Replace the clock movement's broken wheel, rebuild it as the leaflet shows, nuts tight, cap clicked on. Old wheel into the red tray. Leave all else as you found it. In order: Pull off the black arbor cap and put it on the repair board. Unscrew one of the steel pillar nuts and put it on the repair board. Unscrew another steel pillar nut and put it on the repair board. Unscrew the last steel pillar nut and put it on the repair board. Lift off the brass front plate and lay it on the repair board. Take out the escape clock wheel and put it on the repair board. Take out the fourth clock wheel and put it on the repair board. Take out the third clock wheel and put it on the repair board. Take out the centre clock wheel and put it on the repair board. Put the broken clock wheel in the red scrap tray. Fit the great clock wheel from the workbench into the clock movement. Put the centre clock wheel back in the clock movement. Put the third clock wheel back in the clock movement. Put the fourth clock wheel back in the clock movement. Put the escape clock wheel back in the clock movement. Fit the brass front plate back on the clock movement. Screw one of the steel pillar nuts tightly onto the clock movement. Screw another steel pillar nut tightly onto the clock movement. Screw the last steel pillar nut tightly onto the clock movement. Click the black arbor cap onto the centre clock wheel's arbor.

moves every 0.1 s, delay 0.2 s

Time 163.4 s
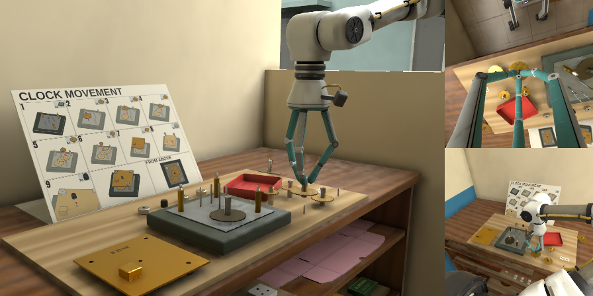C512 R543563455500600500400500495007t500491699i508505699m490505699e625464485

hold
Rm510495496
hold
hold
R501501498
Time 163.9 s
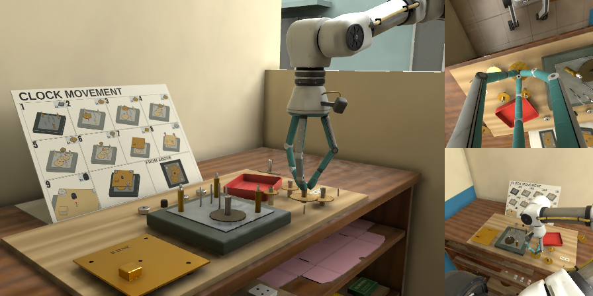C512 R543564455500600500400500495007t500491699i508505699m490506699e625464485

R502503498
R502505498
R501506499
R500506499
R500506499
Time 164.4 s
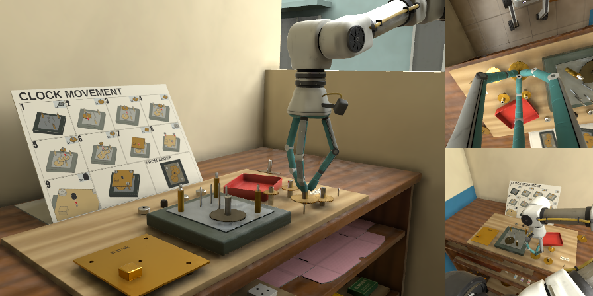C512 R543565455500600500400500495007t500491699i508505699m490506699e625465485

R500506498
R500506498
R500506498
R500506498
R500506498t499505498i493497497m509494496
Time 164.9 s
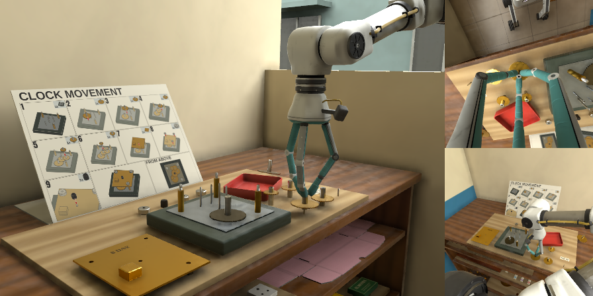C512 R543568455500600500400500495007t500491699i508505699m490506699e624466486

R500505498
R500503499
hold
R500500499
hold
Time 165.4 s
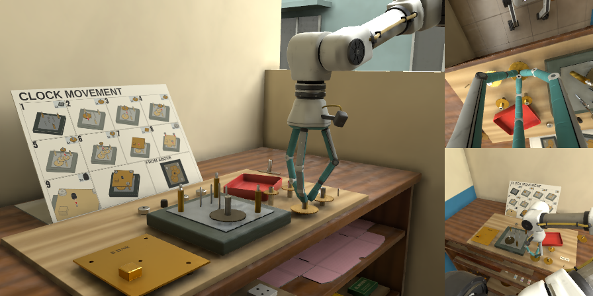C512 R543570454500600500400500495007t500491699i508505699m491506699e624468486

hold
R500500499500499500500t500503499i496499499m505497498
R500500499500498500500t500500501i499500500m500500501
R500500499500497500500t500499500i501500500m499500500
R500500499500497500500t500498500i501501500m498501500
R500499499t500498499i502501499
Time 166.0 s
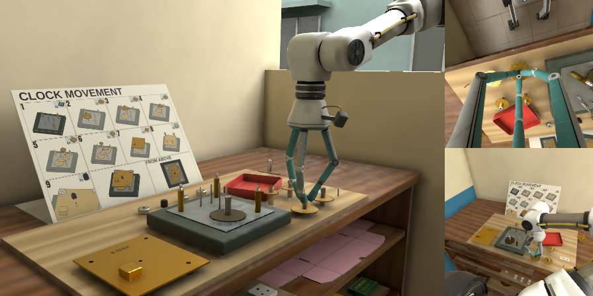C512 R543570454500600500400500493009t500490700i509506699m490506700e624468486

R500496499t500497500i503502500m498501500
R500491498500499500500t500494500i505503500m496502500
R500484498e505491497
R499473498500495500500t500496500i503502500
R498464498500490500500
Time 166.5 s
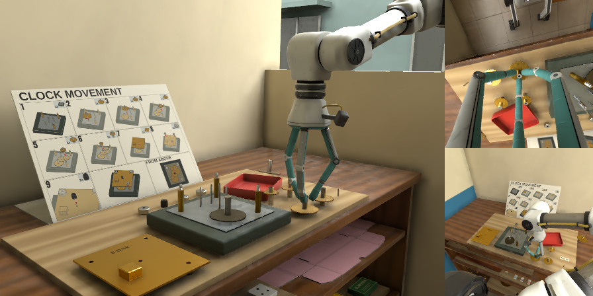C512 R543569455500600500400500491019t500485699i513508699m486508699e624467486

R495461495500487500500i501500500
R492463493500486500500
R486469489500487500500
R480474486500487500500
R474481482500486500500e473486493
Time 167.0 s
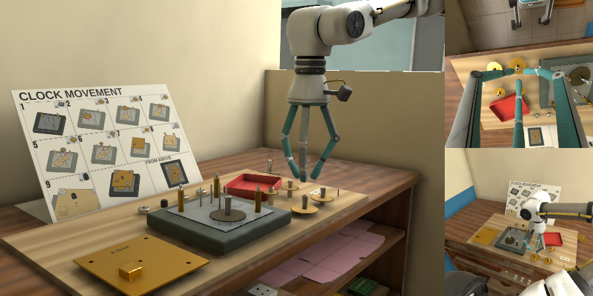C512 R541556453500600500403500477023t500482699i515509699m485509699e625461484

R468487478500485500500
R459492472500482500500
R451496467500479500500
R444498463500476500500e436498485
R441500461500475500500e433499480
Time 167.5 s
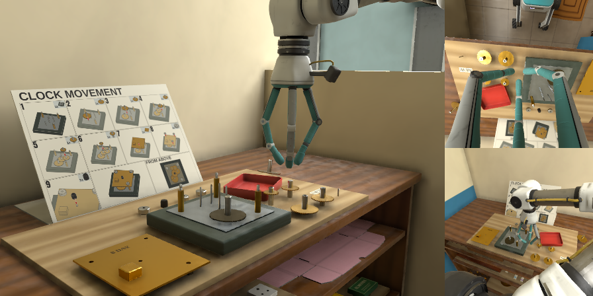C512 R529549446500600500410500457023t500482699i515509699m485509699e608456480

R445501463500477500500
R453505467500480501500
R465511475500483501500
R476518483500486501500
R487525490500488501500
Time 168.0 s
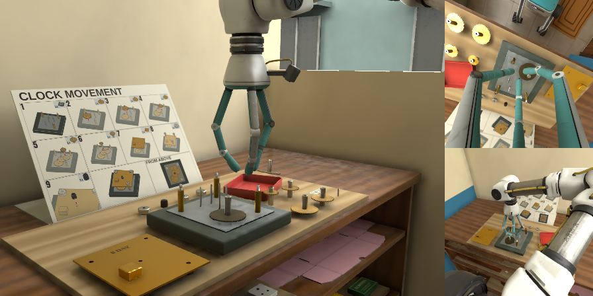C512 R507550431501600500428500430023t500482699i515509699m485509699e584457472

R494529495500489501500e488518502
R498527497e492514502
R500521498
R500513499
hold
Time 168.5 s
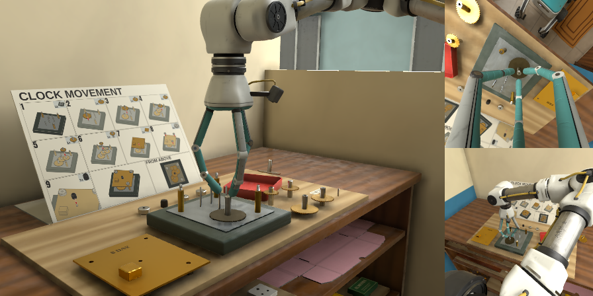C512 R502560428500600500440500420023t500482699i515509699m485509699e579462472

hold
hold
hold
Rt500504500i497498500m504498500
hold
Rt500504500i497498500
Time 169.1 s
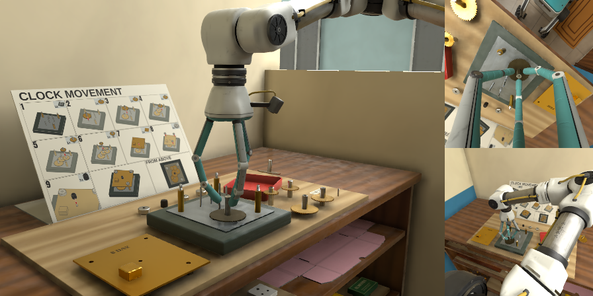C512 R502563428500600500440500420022t500483699i515509699m485509699e579463472

Rt500504500i496498500m504498500
R500499498t500504500m504498500
Rt500504500i497498500m504498500
Rt500504500i496498500m500500501
Rt500499500i500500501
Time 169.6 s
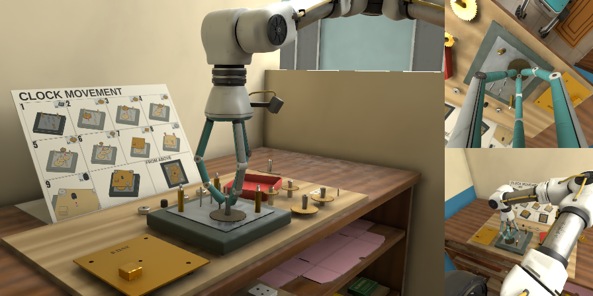C512 R502563428500600500440500420010t500489699i510506699m490506700e579463472

Rt500503498i495497498m506496497
Rt500504498i495497497m508495496
Rm506497498
hold
hold
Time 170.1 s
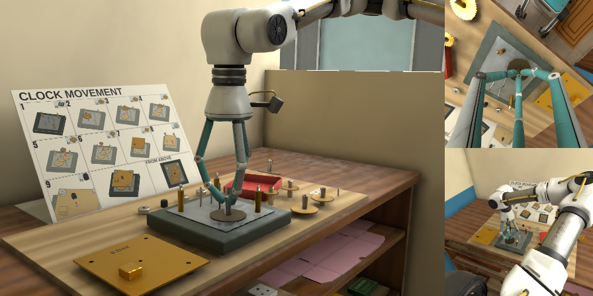C512 R502563428500600500440500420008t500490699i509505699m491505699e579463472

R500498499t500505499i495497498m506497498
R500494499
R500488499
R500478498i495496498
R500467498
R500461500500501500500e509483497
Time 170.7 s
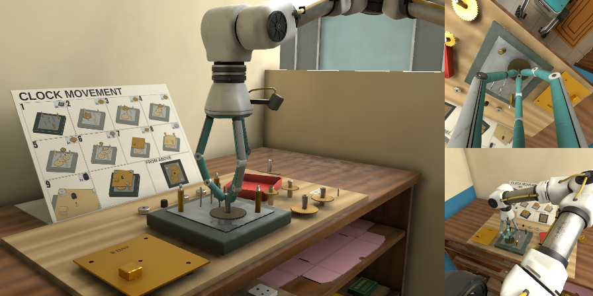C512 R502560428500600500440500420008t500490699i509506699m491505700e579462472

R502462503500504500500i493496498m507497498
R504469510500508500500t500505498i492495497m508496497
R506477521500511499500t500506498i491494497
R509485536500514499500
R513491550500517500500e530501514
